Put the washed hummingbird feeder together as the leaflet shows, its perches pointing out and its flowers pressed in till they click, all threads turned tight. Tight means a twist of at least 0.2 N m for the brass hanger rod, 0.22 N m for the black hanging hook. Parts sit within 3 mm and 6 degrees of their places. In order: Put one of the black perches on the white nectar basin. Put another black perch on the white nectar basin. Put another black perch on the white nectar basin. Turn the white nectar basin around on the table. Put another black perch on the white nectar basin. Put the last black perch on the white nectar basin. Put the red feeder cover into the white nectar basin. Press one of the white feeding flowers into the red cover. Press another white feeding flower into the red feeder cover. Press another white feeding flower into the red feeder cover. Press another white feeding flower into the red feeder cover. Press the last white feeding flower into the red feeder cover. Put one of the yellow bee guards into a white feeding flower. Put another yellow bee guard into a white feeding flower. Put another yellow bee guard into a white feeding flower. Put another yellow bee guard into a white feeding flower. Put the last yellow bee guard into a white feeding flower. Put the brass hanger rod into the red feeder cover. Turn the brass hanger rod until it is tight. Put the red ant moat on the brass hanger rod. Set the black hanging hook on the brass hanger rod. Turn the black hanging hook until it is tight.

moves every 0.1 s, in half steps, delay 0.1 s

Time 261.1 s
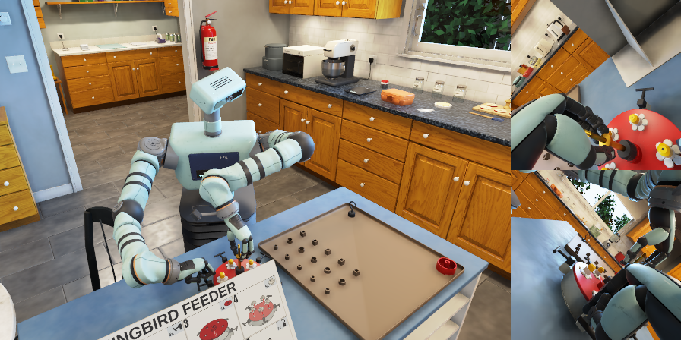C527 R466677432538591519581458539000t518536568i515537603m505537563e401651478 L490659436500600500423500563012t513477605i520452606m505454605e533601493

Lt501491498i499506498m500505498
L500498503500520500500
L499498502500560500500
L500496503500586500500
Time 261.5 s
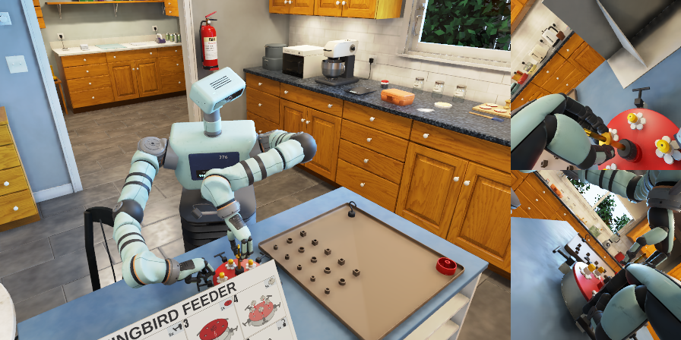C527 R466677432538590519581457539000t518536568i515537603m505537563e401651478 L490659436500600500438500578011t514477605i520452606m505456605e539604493

L500496503500592500500t499490498
L500498503500594500500t498489497i499507497m500504498
L499498502499596502500t498488497i499508497m500505498
Ri499502501 L499498502499596502500
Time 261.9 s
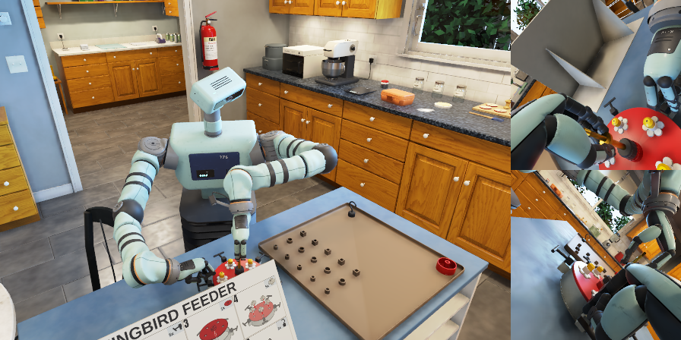C527 R466677432538591519581458539000t518536568i515537603m505537563e401651478 L489659436501600500504500600010t513477605i521452605m506456605e556616497

L500498503500594500500
Ri499504501 L500498503500594500500
Ri499504501 L499496502500594503500
Ri499504501 L497496500500594503500t502490497m499500500
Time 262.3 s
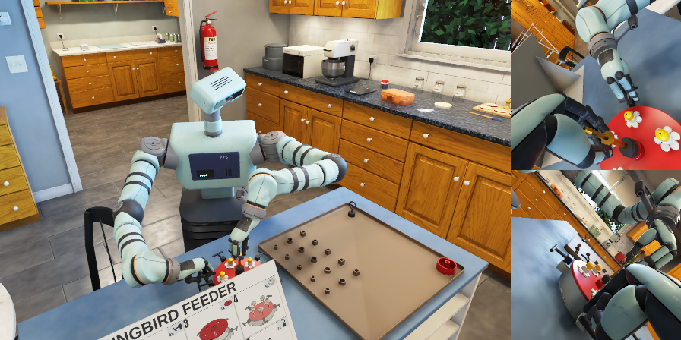C527 R466677432538591519582458539000t518537568i515539604m505537563e401651478 L489659436501600500569499572004t510473604i521453605m506460603e561625499

Ri499505501 L499498502500594500500t504491498i498509497m499503499
Ri500501501 L498498503500594500500i499503499
L498498503500594500500
L498498503498594499500t501496499i499502500m500503499
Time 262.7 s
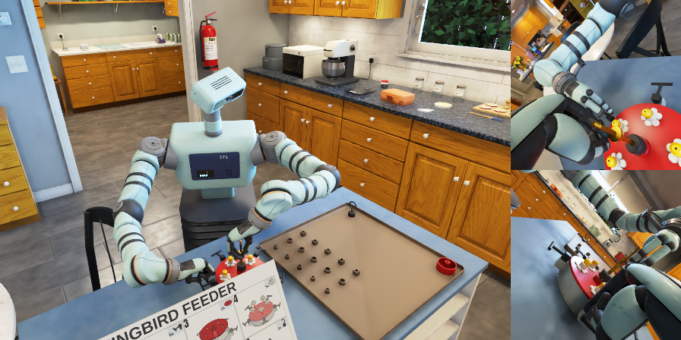C527 R466677432538591519582458539000t518537568i515540605m505537563e401651478 L489659436500600501600500509000t513467603i519458604m505461604e553631494

L498498503498576499500
L498498503500538500500t500495499
Lt500502501i501499501m500497501
Lt500499501i501500501
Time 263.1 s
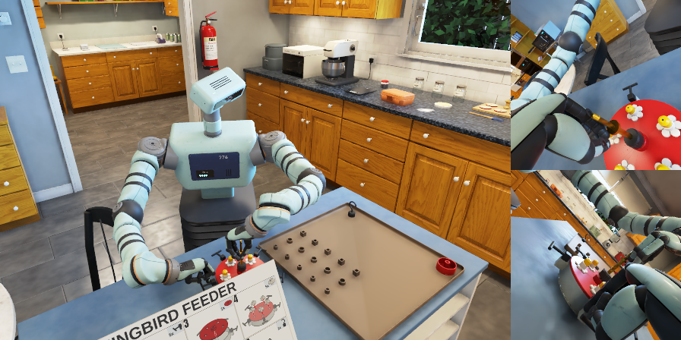C527 R466677432538591519581458540000t518537568i515540605m505537563e401651478 L489659436499600500596501474000t513467603i519458604m505460604e544631490

L502496504500500500500t500501501i501498501m500494501
Lt500507501i501488501m500488501
L498498503t500512500i500479499m500484500
Lt500516500i500473498m500482500
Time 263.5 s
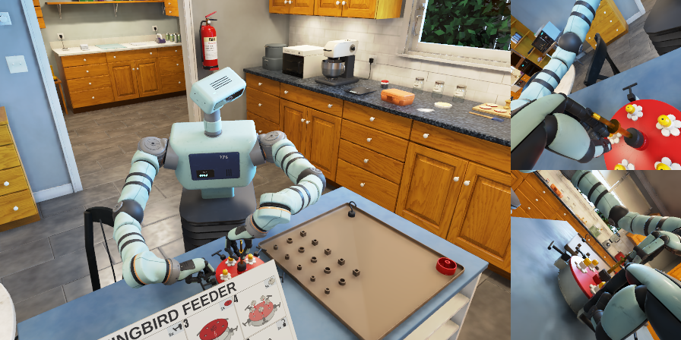C527 R466677432538591519581458539000t518537568i515540605m505537563e401651478 L489659436499600500596501474012t513473604i520448606m505449605e543631490

Li499486499
Li500496500
Li500503501
hold
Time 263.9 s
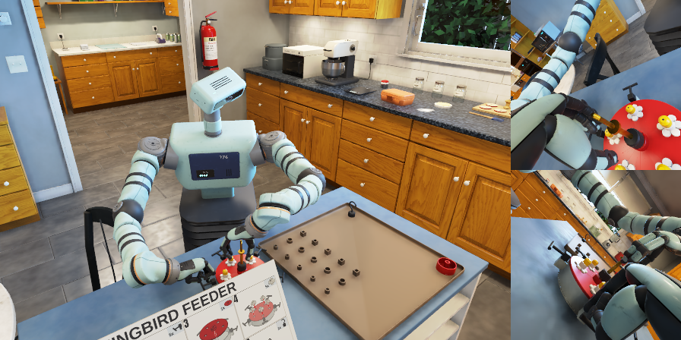C527 R466677432538591519581458539000t518537568i515540605m505537563e401651478 L489659436499600500596501474036t513484604i520435605m505436605e543631490

L500496503
L500488503
L500474503
L499466504
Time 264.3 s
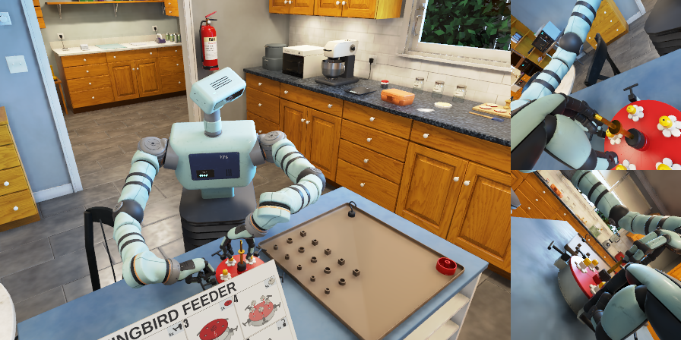C527 R466677432538591519581458539000t518537568i515540605m505537563e401651478 L489657436499600500597501474036t513485604i520436605m505436605e543629490

L499466504
L500466503
L500466503
L499466504
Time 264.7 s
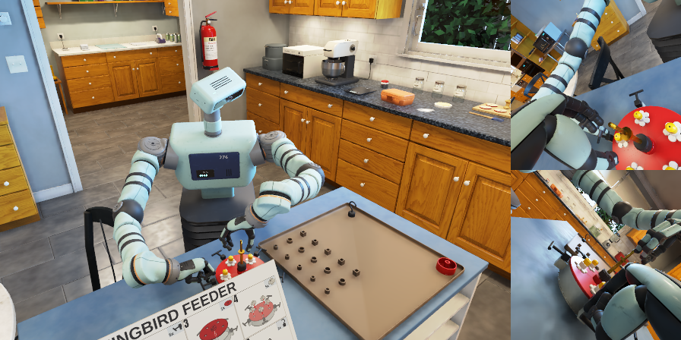C527 R466677432538591519581458539000t518537568i515540605m505537563e401651478 L489649436499600500596501474036t513485604i520436605m505436605e542625490

L499466504e484492498
L499476504e484500495
hold
hold
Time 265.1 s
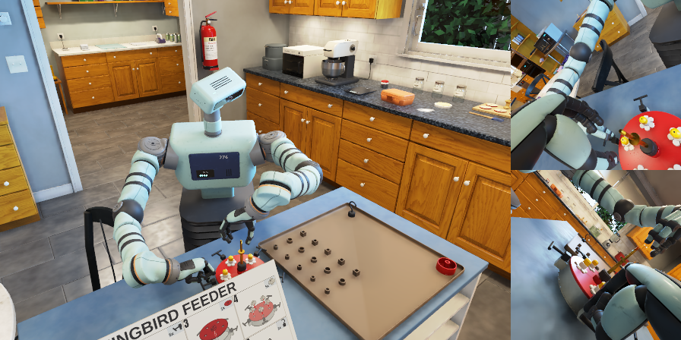C527 R466677432538591519581458539000t518537568i515540605m505537563e401651478 L489645436499600500597501474036t513485604i520436605m505436605e541624489

L500496503
hold
R500482507500496500500
R502464511500490500500
R505472516500484500500
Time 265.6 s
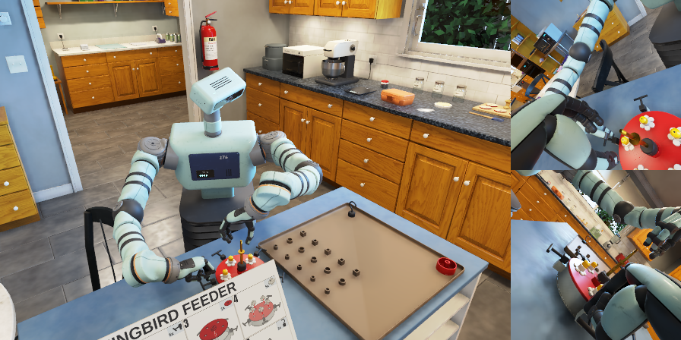C527 R466674433538590520580457542000t518537568i515540605m505537563e402648478 L489645436500600500596501474036t513485604i520436605m505436605e540624489

R509496522499478502500
R507512518499484502500
R503520510500494500500 L500498503
R501516506
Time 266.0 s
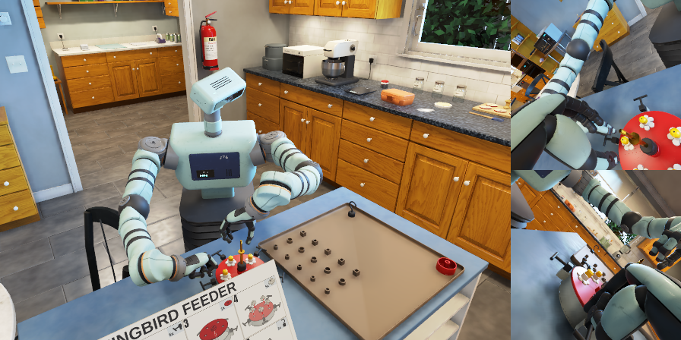C527 R468676435535591524575458551000t518537568i515540605m505537563e408646477 L489645436499600500596501474036t513485604i520436605m505436605e540624489

R502506501
hold
R501494506
hold
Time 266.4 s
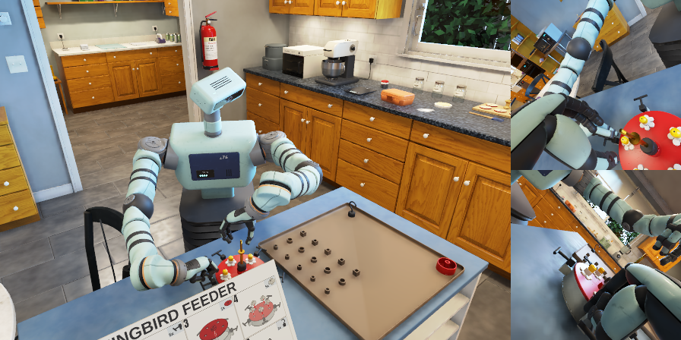C527 R468677434535591524575458551000t518537568i515540605m505537563e411644477 L489645436499600500596501474036t513485604i520436605m505436605e540624489

hold
hold
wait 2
R497498510
hold
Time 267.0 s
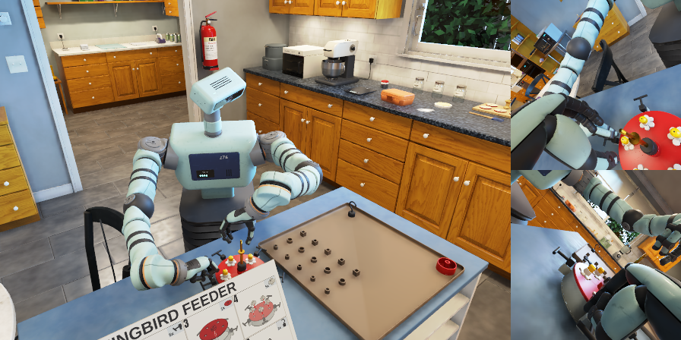C527 R468677434535591524575458551000t518537568i515540605m505537563e410645477 L489645436499600500596501474036t513485604i520436605m505436605e540624489

hold
hold
L501498506500470500500t500497500i500503500m500504500
L500496507500438500500t500496500i500501500m500502500
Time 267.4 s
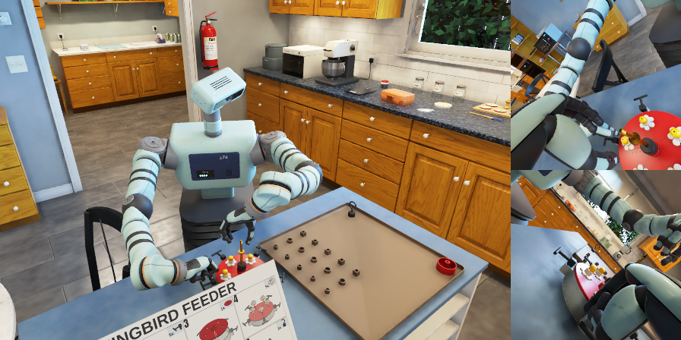C527 R468677435535591524575458551000t518537568i515540605m505537563e410645477 L489645436500600500599500483035t513485604i520437605m505437605e543625490

L501496508499428502500t500498500i500501500
L503496510499428502500t500498500i500501500m500501500
L501496508499428502500t500495499i500503499m500503499
L500496507499428502500t500499500i500500501m500501500
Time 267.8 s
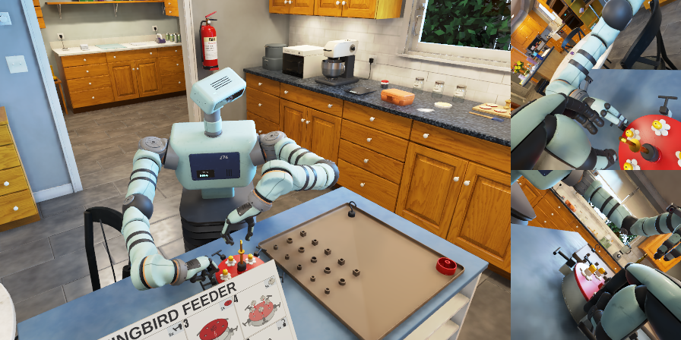C527 R468677435535591524575458551000t518537568i515540605m505537563e410645477 L489645438500600500593500537029t513481604i520439605m505440605e557625496

L500496507500428500500t500496500i500502500m500502500
L500496507500428500500t500502501i500500501m500500501
L500498507499428502500i500501500
L500498507500428503500m500499500
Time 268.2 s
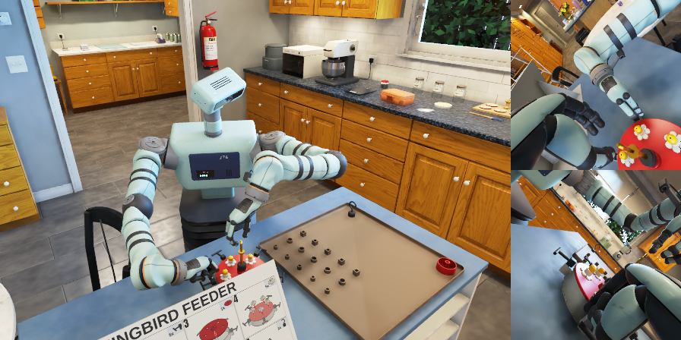C527 R468677435535591524575458551000t518537568i515540605m505537563e410645477 L490645438500600499559500581028t513480605i520440606m505440605e561618500

L500496507502428501500
L500496507500428500500
L498496509500428500500
L498498509500428500500
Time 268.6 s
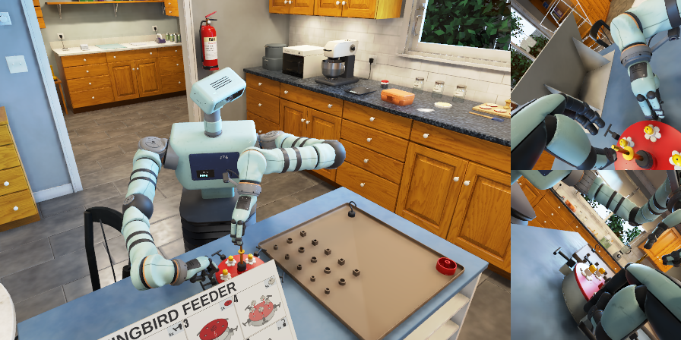C527 R468677435535591524575458551000t518537568i515540605m505537563e410645477 L490645440500600500508500600029t513481605i520440606m505440605e557609500

L498498509500428500500
L500498507500428500500
L498498506501428498500
L498500506501430498500
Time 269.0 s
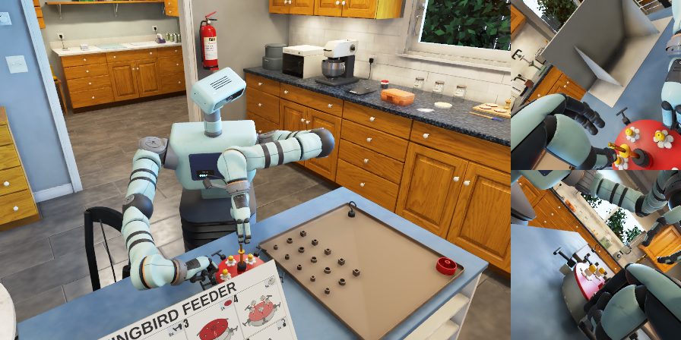C527 R468677435535591524575458551000t518537568i515540605m505537563e410645477 L490646441500600500449500586029t513481605i520440606m505440605e546598498

L498502506500432500500
L499506504500440500500
L499516504500466500500
R500496507 L499526504500490500500
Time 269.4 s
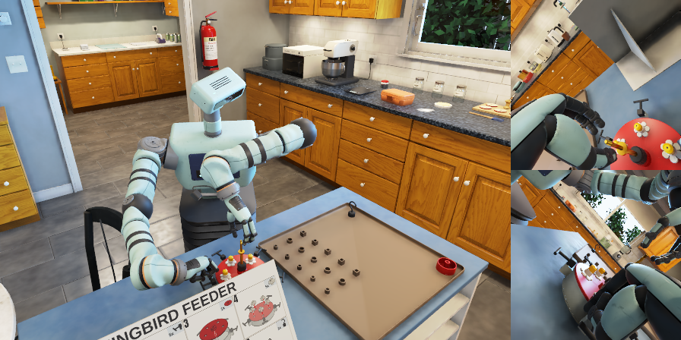C527 R468677435535591524575458551000t518537568i515540605m505537563e410645477 L490648441500600500423500564029t513481605i520440606m505440605e534592497

L500534503
L500534503
L500532503500500500500
L500530503
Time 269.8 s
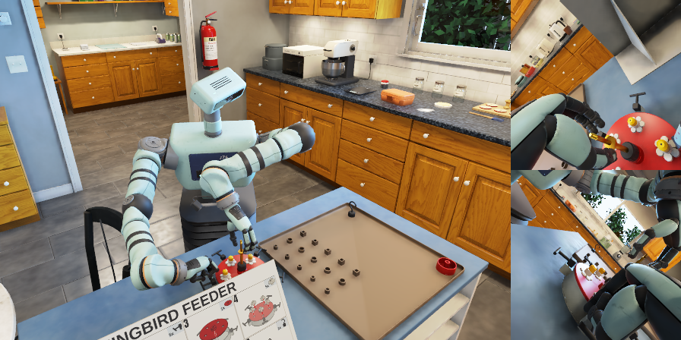C527 R468677435535591524575458551000t518537568i515540605m505537563e410645477 L490656441500600500422500563029t513481605i520440606m505440605e534596496

L499516502
hold
hold
hold
L505498504
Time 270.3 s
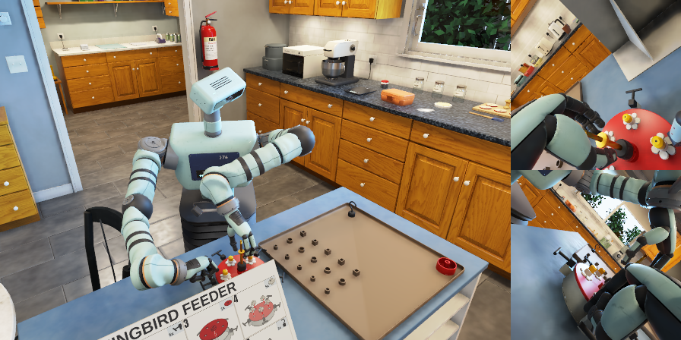C527 R468677435535591524575458551000t518537568i515540605m505537563e410645477 L490659441500600500422500563029t513481605i520440606m505440605e534597495

L509498504
hold
hold
hold
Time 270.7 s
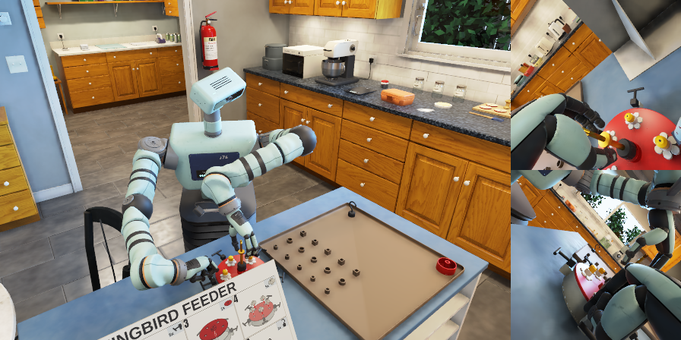C527 R468677435535591524575458551000t518537568i515540605m505537563e410645477 L491659441500600500422500563029t513481605i520440606m505440605e535597495

Lt500496500i500504500m500502500
Lt500494500i500506500m500505500
Lt500494500i500506500
Lt500495500i500506500m500505500
Lt500500499i500506500m500505500
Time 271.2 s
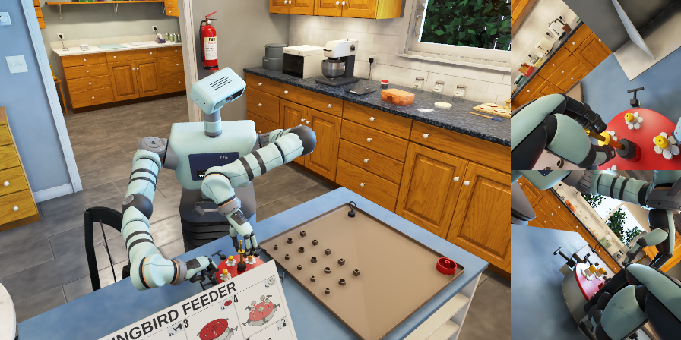C527 R468677435535591524575458551000t518537568i515540605m505537563e410645477 L491659441500600500422500563018t513477605i520447606m505445605e535597495

Li500506499m500505500
Li500506500m500505500
Li500501500m500505500
Lm500505500
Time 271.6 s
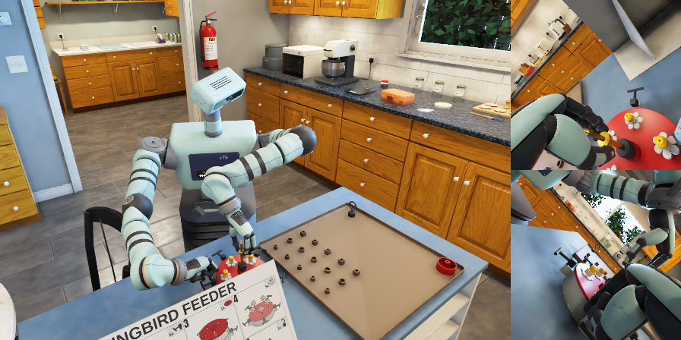C527 R468677435535591524575458551000t518537568i515540605m505537563e410645477 L491659441500600500422500563014t513478604i521451606m505451605e535597495

L499496504m500505500
Lm500505500
Lt500496500i499505499m500501499
Lt501492499i499507498m500502498
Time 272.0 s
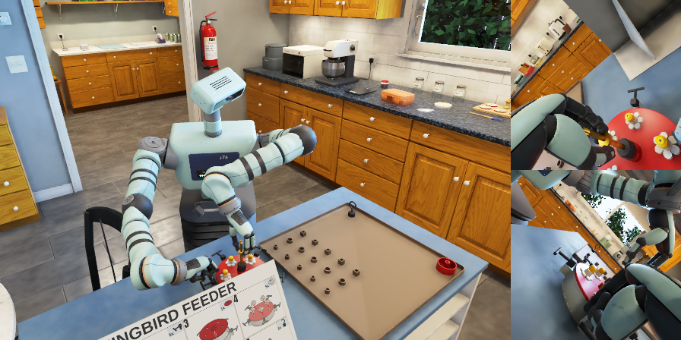C527 R468677435535591524575458551000t518537568i515540605m505537563e410645477 L491659441500600500422500563012t513477604i520451606m505454606e535597495

Li499506498
Lt501492498i499506498m500504498
Lm500503499
L499496502502506501500
L499496502502540501500t501492498
L499498502500576500500
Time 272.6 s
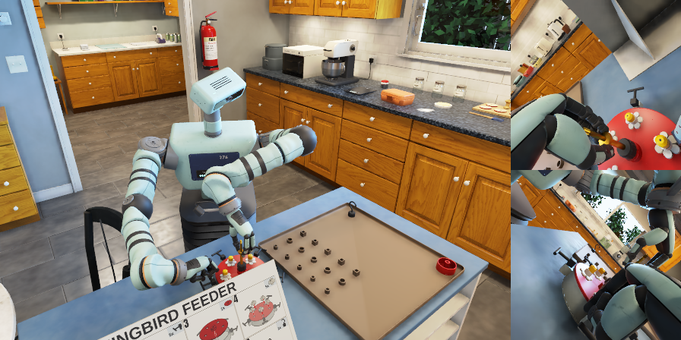C527 R468677435535591524575458551000t518537568i515540605m505537563e410645477 L491659441500600501427499568010t513476604i521451606m505455605e539599495

L500498503499590502500
L500496503499594502500t500490498i498508498
L499496502499594502500t500489497
L499498502500594500500i498509497m500503499
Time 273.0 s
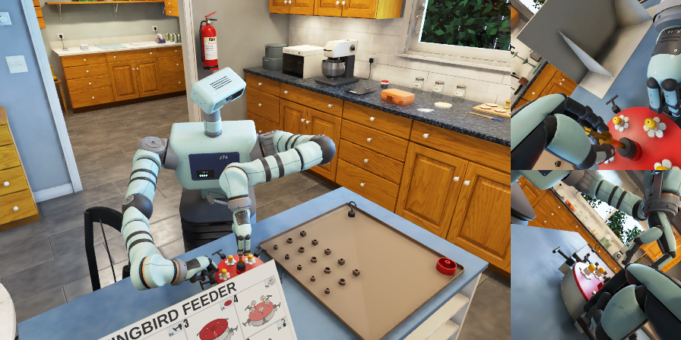C527 R468677435535591524575458551000t518537568i515540605m505537563e410645477 L491659441500600501485499599010t514476604i521451606m505455605e556610499

L498498503500596500500
L498498503499596502500
L499498502499596502500
L499496502499594502500
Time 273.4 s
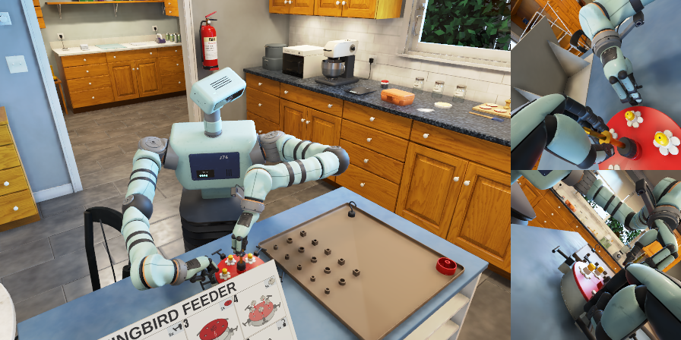C527 R468677435535591524575458551000t518537568i515540605m505537563e410645477 L490659441501600501554499584009t514475604i521451606m506456605e565621502

L499496502500594503500
L499498502502596501500
L498498503500596500500
L495498504500594500500
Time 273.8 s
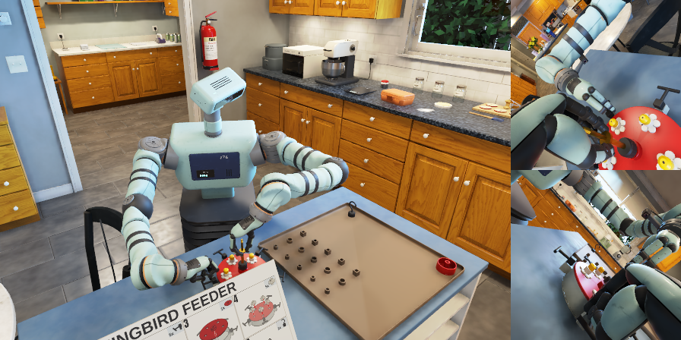C527 R468677435535591524575458551000t518537568i515540605m505537563e410645477 L491659441501600500596499527009t514476604i521451606m506456605e559629498

L495498504500594500500
L498496503500588500500
L498498503500554500500
L498498503500520500500
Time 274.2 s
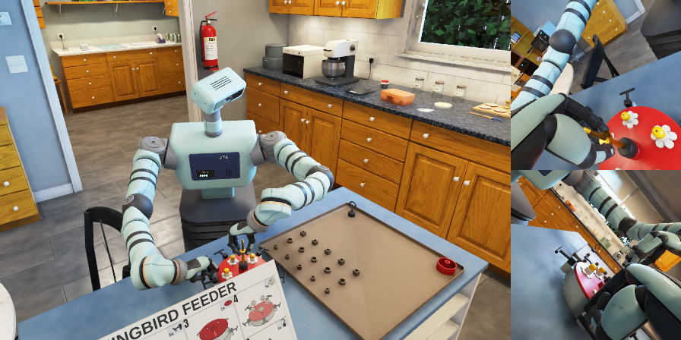C527 R468677435535591524575458551000t518537568i515540605m505537563e410645477 L490659441499600500592501460009t514476604i521451606m506456605e546630491

Lt499491497i498508497m500500499
Lt499492498m500499500
Li499507498
hold
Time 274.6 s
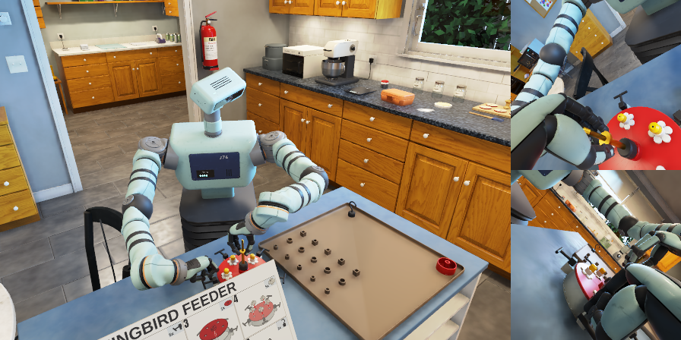C527 R468677435535591524575458551000t518537568i515540605m505537563e410645477 L490659441499600500591500459010t513476604i520451606m506455605e546629491

Lt500496499i499503499
Lt501500500i499500500
Lt500501500i499499500m500499500
Lt500502500i500498500m500498500
Lt500502500m500497500
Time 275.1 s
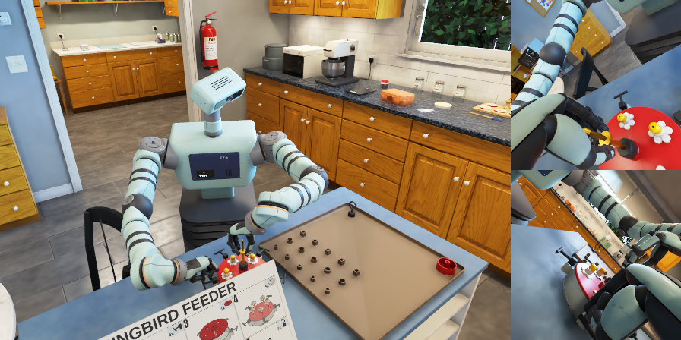C527 R468677435535591524575458551000t518537568i515540605m505537563e410645477 L490659441500600500591500459015t513479604i520449606m506453605e546629491

Lt500503500i500497500m500497500
Lt500507500i500489499m500487500
Lt500505500i500491499
Lt500502500
Lt500498500
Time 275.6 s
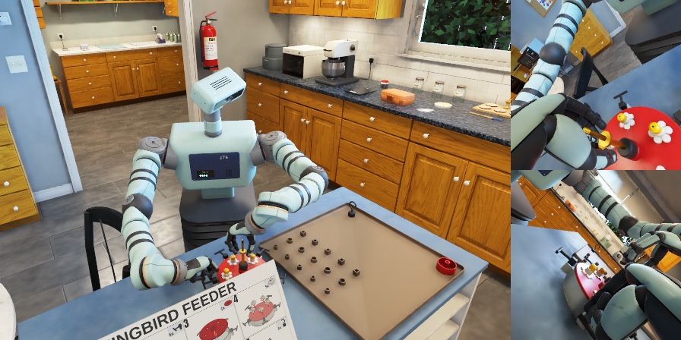C527 R468677435535591524575458551000t518537568i515540605m505537563e410645477 L490659441500600500591500459029t513484604i520441605m506442605e546629491

L502496504501474498500t500498500
L508496506501430498500
Ri500499500 L511498508500402500500
L508496506499394502500
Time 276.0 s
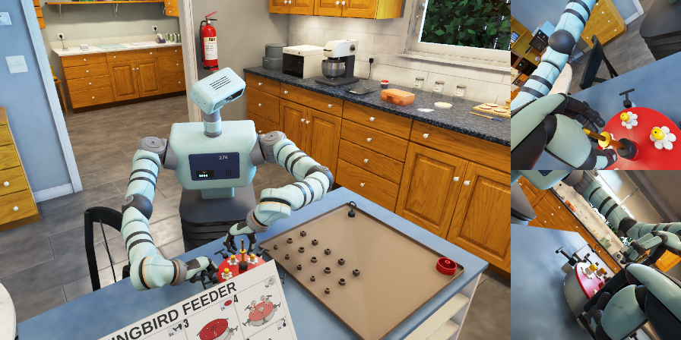C527 R468677435535591524575458551000t518537568i515540605m505537563e410645477 L491659442501600501600499492029t513482604i521440605m506440605e557630496

L502496501499394502500
L497496500499392502500
Ri500501500 L496496502499392502500
L498496503499394502500
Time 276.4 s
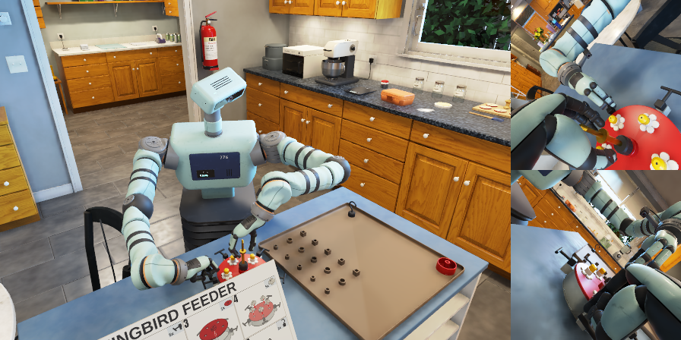C527 R468677435535591524575458551000t518537568i515540604m505537563e410645477 L492659442501600501573499568029t513482604i521440605m506440605e566622503

L499496502499394502500
L499496502498392499500
Ri500501501 L499496502498392499500
L499494502498392499500
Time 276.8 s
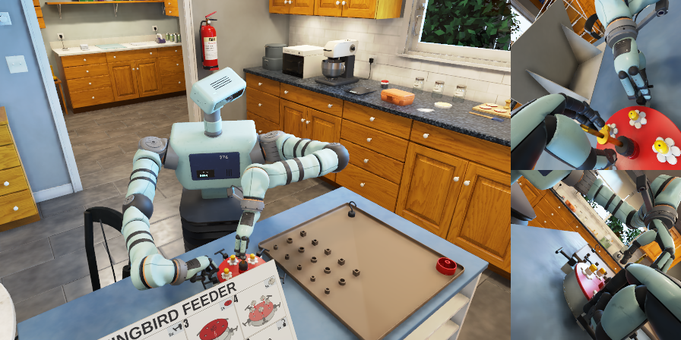C527 R468677435535591524575458551000t518537568i515538604m505537563e410645477 L492659442499600501501499600029t513482604i520440605m506440605e557610500

L498494503500392497500
Ri499501500 L498496503500392497500
L499494502500416497500
L500492503500460497500
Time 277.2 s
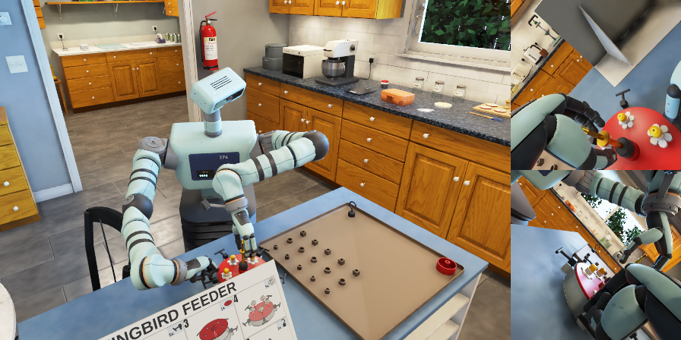C527 R468677435535591524575458551000t518537568i515540604m505537563e410645477 L492659442499600500429499571029t513482604i521440605m506440605e538598495

hold
L502496504498498499500
hold
Ri500502501 L499498502
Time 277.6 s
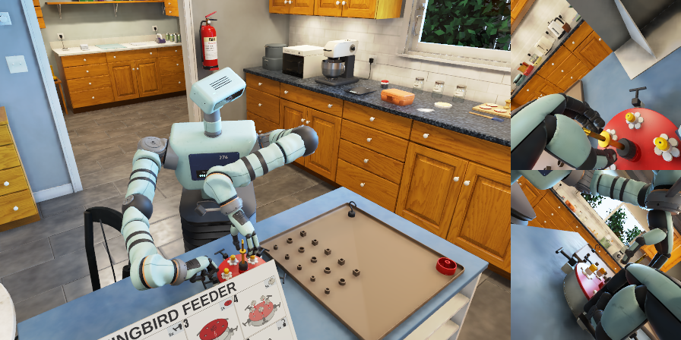C527 R468677435535591524575458551000t518537568i515540604m505537563e410645477 L492659442500600500422500563029t513482604i521440605m506440605e536597495

hold
Ri500499500 Lt500495500i499505500m500504500
hold
Ri500499500 Li500505500m500504500
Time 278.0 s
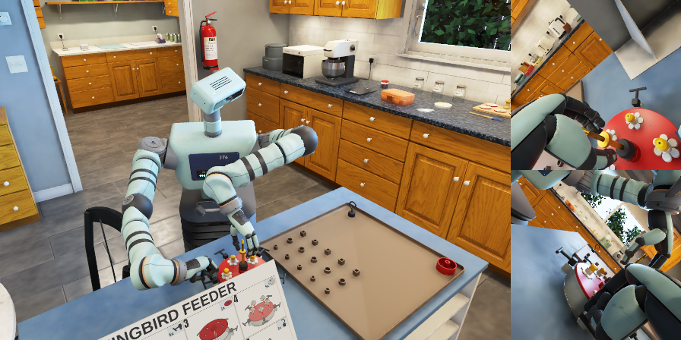C527 R468677435535591524575458551000t518537568i514541605m505537563e410645477 L492659442500600500422500563025t513480604i520442605m506442605e536598495

Lt500496500i500505500m500504500
Lt500501500i500505500m500504500
Li500505500m500504500
Li500505500m500505500
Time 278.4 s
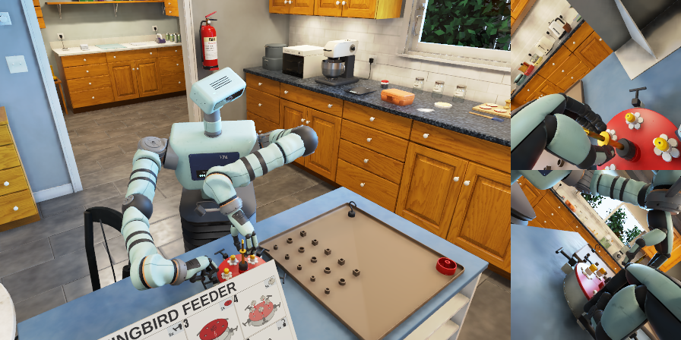C527 R468677435535591524575458551000t518537568i515540605m505537563e410645477 L492659442500600500422500563017t513478604i520448605m506447605e536598495

Li500505500m500505500
Lm500505500
Li500500499m500505500
Lm500505500
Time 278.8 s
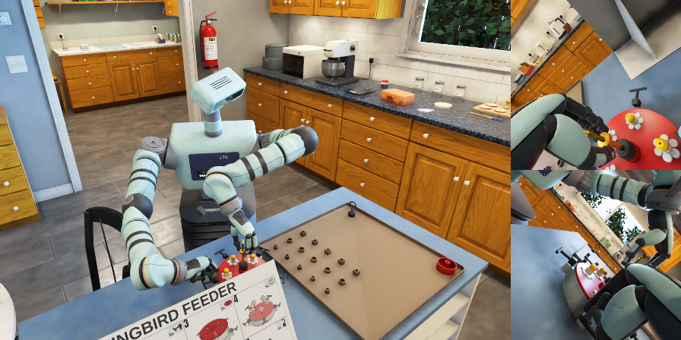C527 R468677435535591524575458551000t518537568i515540605m505537563e410645477 L492659442500600500422500563014t513479604i520451606m506452605e536598495

Lt500496499i499503499m500501499
Lt500492499i499506499m499502498
hold
hold
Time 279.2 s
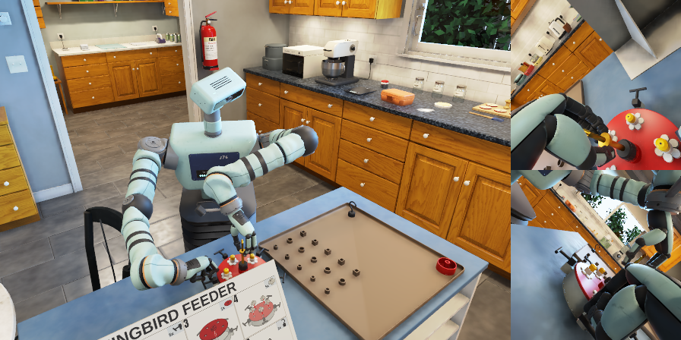C527 R468677435535591524575458551000t518537568i515540605m505537563e410645477 L492659442500600500422500563012t513478604i520452606m505454605e536598495

Lt501492498i499505498m500503499
L499498502500522500500i499506498
L499498502502560501500
L500498503502586501500
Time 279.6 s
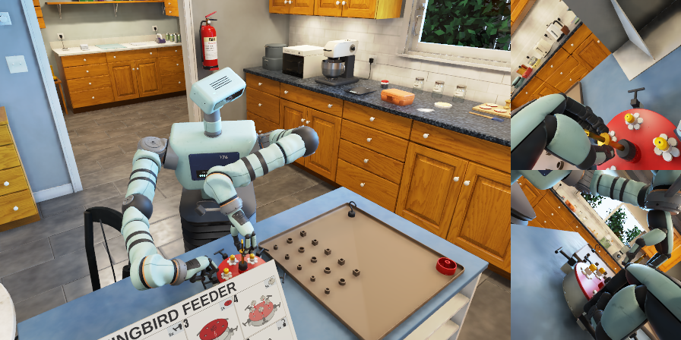C527 R468677435535591524575458551000t518537568i515540605m505537563e410645477 L492659442500600500431500573011t513477604i520452606m505454605e542601496

L500498503500594500500t500491498i498507498
L500498503498594499500i498508497m500503498
L499498502499594502500t499490497
L499498502499594502500
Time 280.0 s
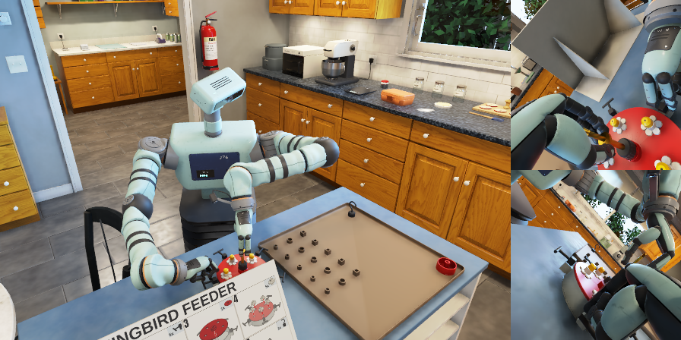C527 R468677435535591524575458551000t518537568i515540604m505537563e410645477 L491659442501600501495499600010t514477604i520452606m505455604e559613500

L500498503500594500500m500502499
L499496502500594500500
L499496502500594503500
L499498502500594503500
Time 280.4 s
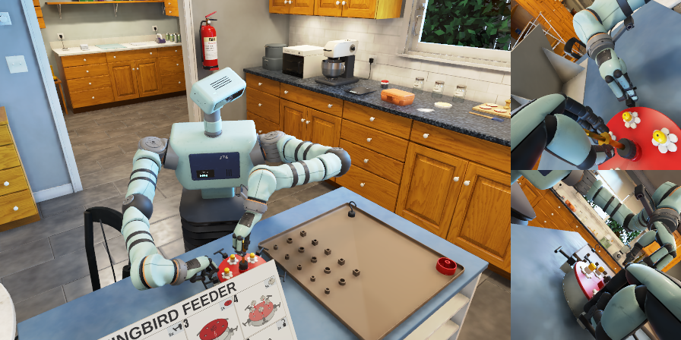C527 R468677435535591524575458551000t518537568i515540604m505537563e410645477 L491659442501600500562499579011t513477604i521452606m505454604e566622503

L496498502500594500500
L496498502500596500500
L496498502502596501500
L498498503502594501500
